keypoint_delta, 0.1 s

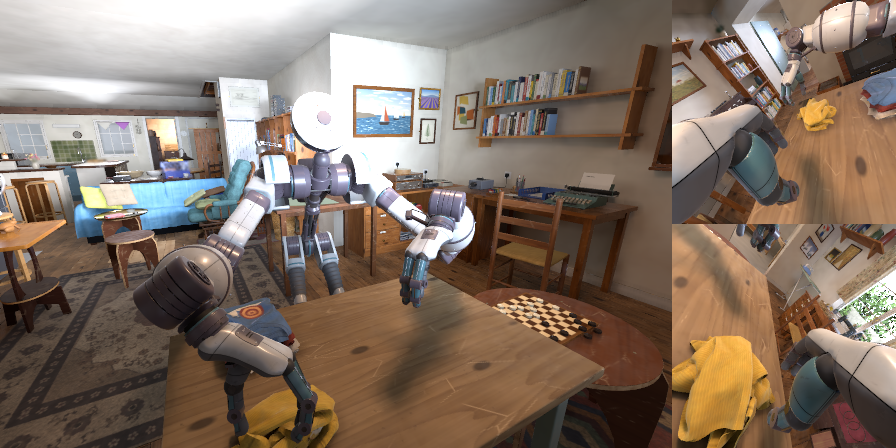R -111 425 371, 8 97 -23, 99 -9 -6, 72, tips 21 12 153, 30 104 155, 5 104 155. L 184 358 648, -13 97 -21, 51 24 82, 61, tips 22 -17 153, 30 -98 154, 5 -99 155. Base. Camera 1308, 0 27 96, 100 2 0

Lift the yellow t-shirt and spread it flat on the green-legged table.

R509512496492496492501499495t500500500i500500500m500500500 L500500500502502505497500497t500499500i500500500m500500500 B500500500
